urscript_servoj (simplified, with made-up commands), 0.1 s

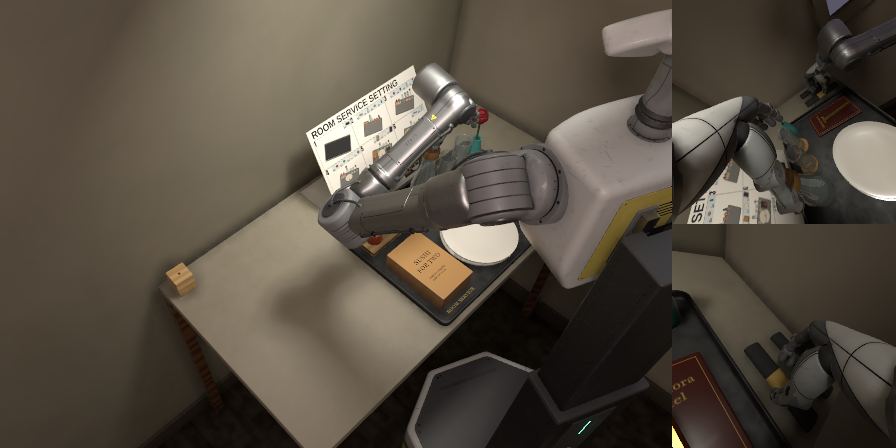R joints -9 13 -17 112 -17 -74 62, 482 -305 60, 8 13 -99, 78 -63 -2, 44, tips 14 21 134, 25 81 135, 6 81 135, -11 81 132. L joints 33 32 -38 134 51 -88 11, 490 48 295, 0 0 -100, -43 90 0, 104, tips 8 17 129, 25 -119 131, 7 -119 131, -11 -120 127. Torso joints 914. Base. Camera -421 700 1282, 59 -22 -78, -34 -94 0
right: servoj([-0.1519, 0.2229, -0.2944, 1.9551, -0.2893, -1.2895, 1.0738])
right: rq_move(147)
right: set_thumb([0.014, 0.021, 0.134])
right: set_index([0.025, 0.081, 0.135])
right: set_middle([0.006, 0.081, 0.135])
right: set_ring([-0.011, 0.081, 0.132])
left: servoj([0.5795, 0.5649, -0.6660, 2.3357, 0.8878, -1.5327, 0.1887])
left: rq_move(0)
left: set_thumb([0.008, 0.017, 0.129])
left: set_index([0.025, -0.119, 0.131])
left: set_middle([0.007, -0.119, 0.131])
left: set_ring([-0.011, -0.120, 0.127])
set_torso([0.914])
set_base([0.000, 0.000, 0.0000])

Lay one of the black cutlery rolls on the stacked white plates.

right: servoj([-0.1274, 0.2193, -0.3178, 1.9263, -0.3582, -1.3679, 1.2510])
right: set_ring([-0.012, 0.081, 0.132])
left: servoj([0.5807, 0.5649, -0.6651, 2.3365, 0.8891, -1.5338, 0.1897])
left: set_index([0.025, -0.120, 0.131])
left: set_ring([-0.011, -0.120, 0.128])
set_base([0.000, 0.000, 0.0004])
